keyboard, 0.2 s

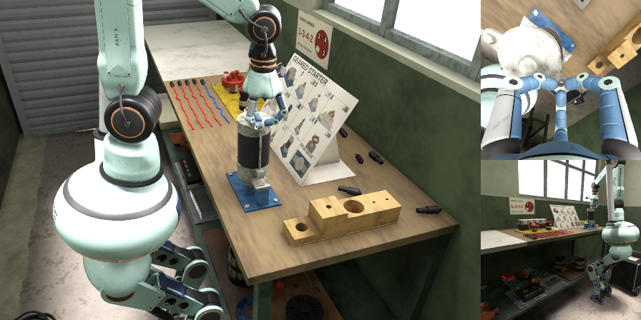R 55 484 899, 0 100 0, 44 0 -90, 13, tips 0 -14 132, 13 7 133, -12 7 132. Base. Camera 1509, 0 55 84, 100 0 0

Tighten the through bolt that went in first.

> f4 q13 x9 thumb 0 5 0 index -4 -2 0 middle 4 -3 0
